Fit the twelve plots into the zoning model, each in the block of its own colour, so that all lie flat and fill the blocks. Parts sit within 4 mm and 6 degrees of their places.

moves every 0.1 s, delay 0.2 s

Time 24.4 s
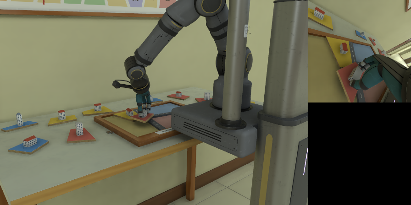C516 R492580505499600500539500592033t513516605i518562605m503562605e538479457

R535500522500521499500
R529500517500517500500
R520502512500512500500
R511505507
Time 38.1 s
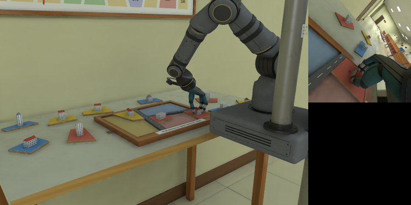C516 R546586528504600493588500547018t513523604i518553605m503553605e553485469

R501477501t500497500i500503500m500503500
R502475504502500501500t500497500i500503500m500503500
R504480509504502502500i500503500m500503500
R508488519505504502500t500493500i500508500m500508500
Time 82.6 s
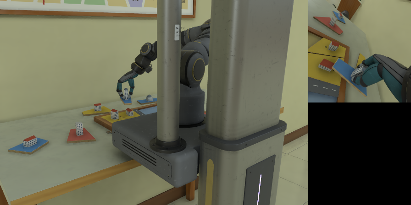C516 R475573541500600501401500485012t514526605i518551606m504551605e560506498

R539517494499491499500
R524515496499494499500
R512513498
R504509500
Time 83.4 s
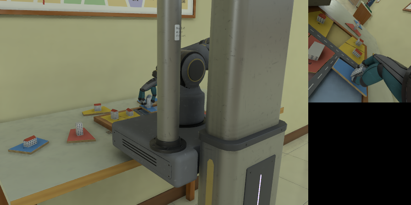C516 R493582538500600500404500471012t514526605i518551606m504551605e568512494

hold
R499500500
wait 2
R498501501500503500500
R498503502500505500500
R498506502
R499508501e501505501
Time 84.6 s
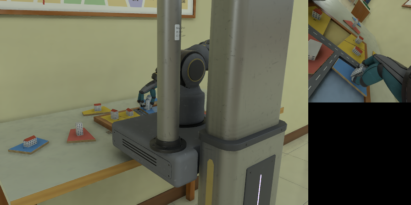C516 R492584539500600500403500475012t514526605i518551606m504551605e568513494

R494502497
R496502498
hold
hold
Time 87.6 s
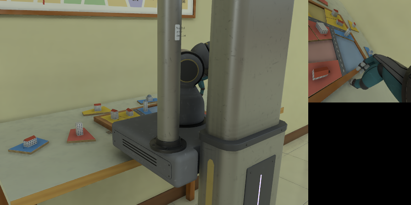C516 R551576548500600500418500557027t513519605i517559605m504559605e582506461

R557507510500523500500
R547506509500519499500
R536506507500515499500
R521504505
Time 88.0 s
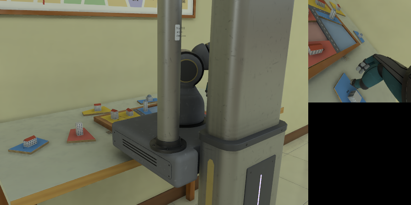C516 R571579552499600500437499577027t513519605i517559605m504559605e583508459

hold
hold
R500500500
hold
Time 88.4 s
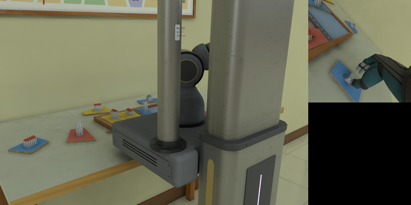C516 R579580553500600500445500583027t513519605i517559605m504559605e583508460

hold
R500508501
R501517502t500502500i500498500m500498500
R501522502t500505499i500497499m500499500
R500521502t500502500i500497500m500498500
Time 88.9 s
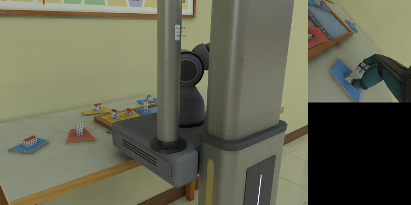C516 R579582553500600500445500583027t513519605i517559605m504559605e583509460

R499515501t500505500i500495500m500496500
R499510501
Rt500504500i500495500m500496500
Rt500504500i500495500m500495500
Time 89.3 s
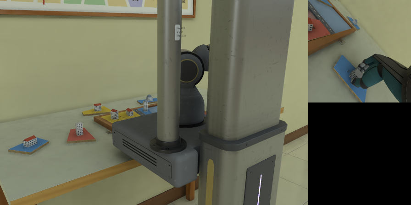C516 R579588553500600500444500583018t513524604i517554605m504555605e584512462

Rt500499500i500499500
Rt500501500i500498500m500500499
Rt500505499i500497499
R500497500m500501500
R499487500t500506499i500496499m500498500
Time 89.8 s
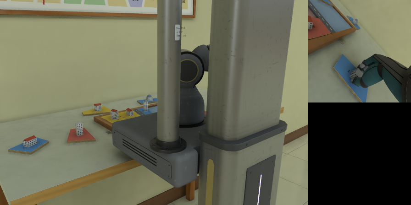C516 R579588554500600500444500583016t513524605i517552606m504553605e584513462

R499477501500501500500m500498500
R496475504500502500500
R493479509500503500500e497491502
R486487519500506500500
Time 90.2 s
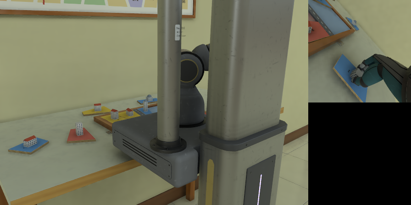C516 R579583554500600501445500584015t513525605i517552606m504553605e583509461

R480493529500510500500
R470498540500516500500
R463499548500520500500
R457500550500523500500
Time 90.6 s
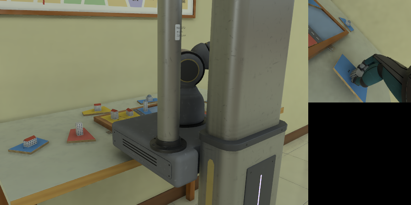C516 R574580562500600500454500589015t513525605i517552606m504553605e581506467

R456500548500524500500
R456499543500525499500
R457498537501525499500
R457498530501525499500
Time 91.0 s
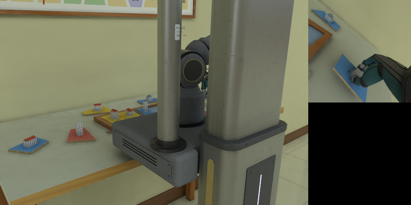C516 R559580578499600499480501598015t513525605i517552606m504553605e567497484

R458498524501525499500
R459497517501526499500
R461497511501526499500
R462496504501526499500
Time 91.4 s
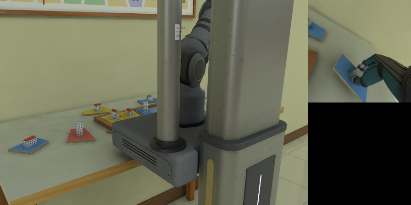C516 R545581587500600499509501600015t513525605i517552606m504553605e544488497

R463497498501525499500
R464497491501525499500
R464498485501526499500e442497492
R465498478500526499500t502505499i500497499e448496487
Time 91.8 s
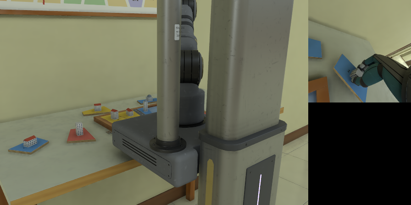C516 R532580587499600500537500593015t513525605i517552606m504553605e520486499

R467499471500526499500
R468499464500525499500
R468499457500525499500
R469500450500525500500
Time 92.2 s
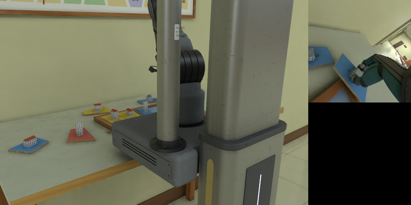C516 R520580578500600500563500578015t514525605i518552606m504553605e503484494

R470500444499525500500
R472500440499525499500
R475500439499523499500
R480500446499519499500
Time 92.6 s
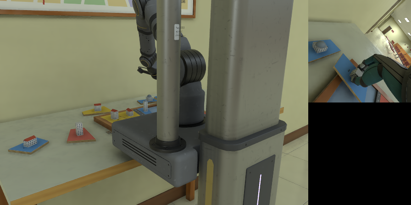C516 R510580561499600501582500557015t514525605i518552606m504553605e493481484

R485501456499515500500t499505498
R492504473
R496508487
R499507496
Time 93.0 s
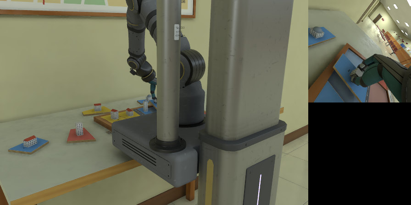C516 R504580545500600501592500540015t513525604i518552606m504553605e490478477

hold
hold
hold
hold
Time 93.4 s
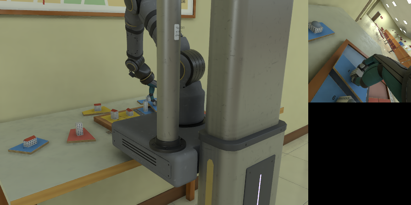C516 R503582544500600501592500539015t513525604i518552606m504553605e490478477

hold
R502502501499501497500
R503504501498501494500
R503507501
R501508500
R498506499
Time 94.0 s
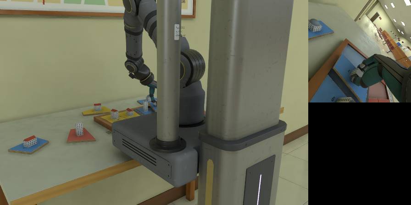C516 R504583544504600499592496539015t513525604i518552606m504553605e488480478

R494504497e499501501
R492502495e500500499
R492502495t501504499m500498499
R494502496
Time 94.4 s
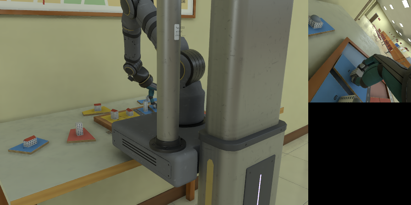C516 R503585543505600499592496539015t513525604i518552606m504553605e487481479

R497502498
hold
hold
hold
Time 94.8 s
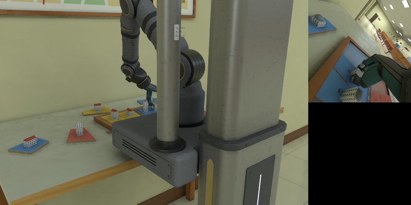C516 R501585542505600499592496539015t513525604i518552606m504553605e486481478

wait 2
R500501500t500502500i500498500m500499500
Rt500501500i500500501m500499500
R500499500t500499500i500501500m500501500
R500495501t500498500i500502500m500502500
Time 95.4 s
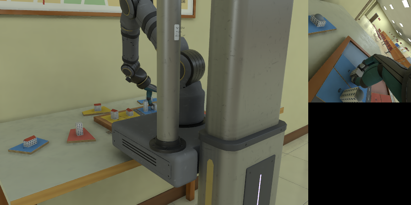C516 R501586542505600499592496539015t513525604i518552606m504553605e486482479

R500482501t500497500i500502499m500503500
R500469500t500501500i500499500m500499500
R500462499500500501500t500496500i500506500m500504500
R500464498501499503500t500495500i500507500m500506500
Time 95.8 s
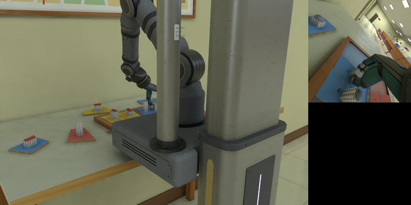C516 R501582542505600499592496539019t513522605i518554606m503555605e488479477

R496474495501496504500
R490484490501492504500
R483493483500487502500
R476497478500483501500
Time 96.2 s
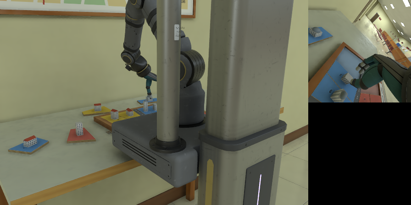C516 R500571541502600500591499541029t513518605i518560606m503560605e495473471

R471499473500479500500
R468499470500477500500
R466500468500476500500
R466501467499475500500
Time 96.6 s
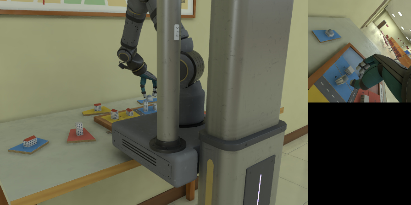C516 R492570533501600501581499559031t513518605i518561606m503561605e499469464

R466502467499475500500
R466503468499475500500
R466503468500475500500
R466503468500476500500
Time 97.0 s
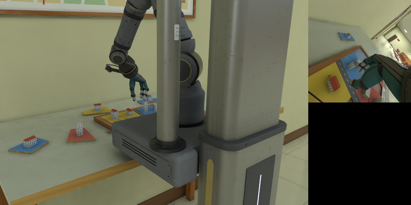C516 R480571522501600500561499580031t513518605i518561606m503561605e503467459

R466503468500475501500
R466503468499475501500
R467503468499475500500
R466503468499476500500
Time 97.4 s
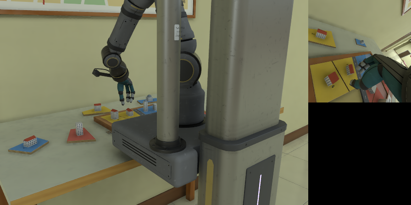C516 R469572511500600501535499594031t513518605i518561606m503561605e505466456

R466504468500475500500
R466504468500475500500
R466503468499475500500
R466503468499476500500
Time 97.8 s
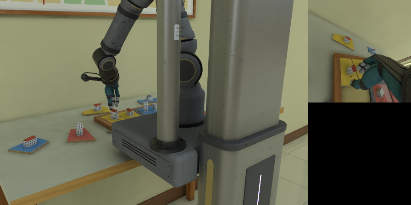C516 R457573500500600501506499600031t513518605i518561606m503561605e504466454

R466503468499475500500
R466503468500475501500
R467503469500476501500
R469503470499477501500
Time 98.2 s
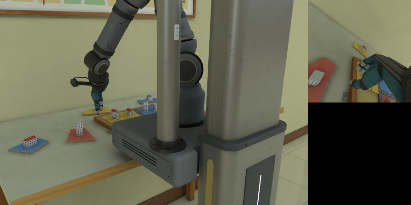C516 R445574489501600501477500597031t513518605i518561606m503561605e502467452

R474503475499481500500
R480504481499485500500
R488503489500491500500
hold
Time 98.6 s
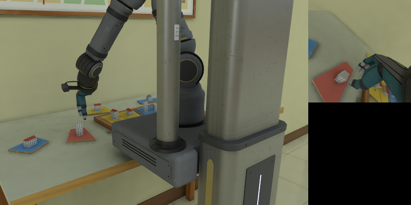C516 R435575479500600500453500589031t513518605i518561606m503561605e498468450

hold
hold
hold
hold
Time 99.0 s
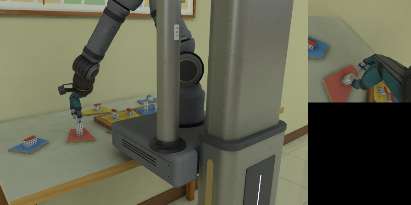C516 R433576477500600501448500586031t513518605i518561606m503561605e498468450

hold
R501499502
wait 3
R502513500
R503526500t500502500i500498500
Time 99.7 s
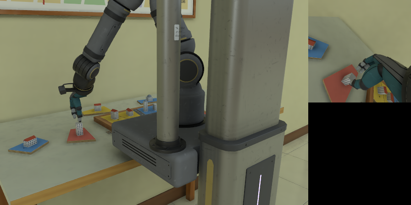C516 R433576477500600501449500586031t513518605i518561606m503561605e498468450

R503533500m500498500
R502531501t500504500i500496500m500497500
R501522501t500505500i500493500m500495500
R501514501t500505500m500495500
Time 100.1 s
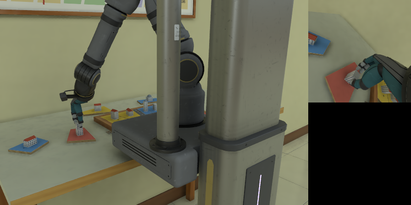C516 R434584477500600501449500586028t513519605i518560606m503560605e490471449

Rt500505500i500493500m500495500
Rt500504500i500493499m500495500
Rt500499500i500498499m500495500
Rt500502500i500496499m500499500
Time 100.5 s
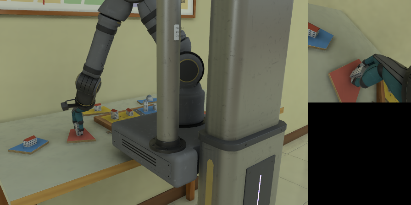C516 R434588477500600501449500586018t513524605i518554606m503555605e487473448

R500499501t500506498i500495498
R500496501i500495499
R500486501t500507498
R501476501m500499499
